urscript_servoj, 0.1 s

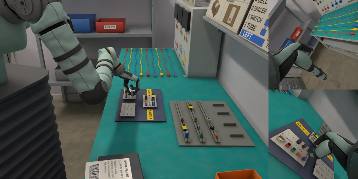R joints 8 24 -15 103 28 -122 126, 407 -352 41, 1 -3 -100, 36 -93 3, 4, tips 13 27 104, 13 49 105, 5 37 61. L joints 49 12 -21 96 53 -123 78, 554 83 255, 0 0 -100, -100 0 0, 81, tips 13 10 103, 18 -89 104, 3 -89 105. Torso joints 308. Base. Camera -493 -743 511, 84 35 -42, 38 -92 -2
servoj([0.1480, 0.4210, -0.2615, 1.7979, 0.4829, -2.1298, 2.2025]) # right
rq_move(243) # right
set_thumb([0.013, 0.027, 0.104]) # right
set_index([0.013, 0.049, 0.105]) # right
set_middle([0.005, 0.037, 0.061]) # right
servoj([0.8527, 0.2174, -0.3744, 1.6714, 0.9229, -2.1451, 1.3581]) # left
rq_move(0) # left
set_thumb([0.013, 0.010, 0.103]) # left
set_index([0.018, -0.089, 0.104]) # left
set_middle([0.003, -0.089, 0.105]) # left
set_torso([0.308])
set_base([0.000, 0.000, 0.0000])

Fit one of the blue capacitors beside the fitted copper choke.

servoj([0.1437, 0.4302, -0.2780, 1.7944, 0.4643, -2.1086, 2.2056]) # right
rq_move(250) # right
set_thumb([0.013, 0.028, 0.104]) # right
set_index([0.013, 0.048, 0.105]) # right
set_middle([0.005, 0.037, 0.062]) # right
set_base([0.000, 0.000, -0.0003])
